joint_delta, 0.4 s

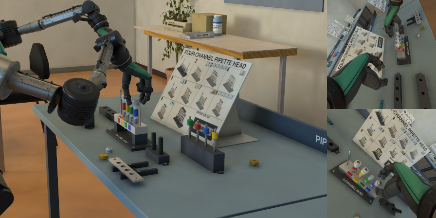R joints 73 31 -57 102 44 -88 45, 566 -62 147, -2 -2 -100, 98 19 -2, 33, tips 15 22 125, 24 70 126, 6 70 126, -10 41 64, -22 39 59. L joints 93 52 -68 84 102 -75 -29, 579 206 221, 0 0 -100, -51 86 0, 33, tips 15 -23 125, 23 -71 125, 6 -71 126, -10 -40 66, -21 -39 60. Torso joints 231. Base. Camera -67 -1651 548, 41 88 -24, 91 -42 0

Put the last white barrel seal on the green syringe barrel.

R521502519512524470492501t500500499i500500500m500500500r500499502l500500500 L500500500501500500501501t500500500m500500500r500500500l500500500 B500500500
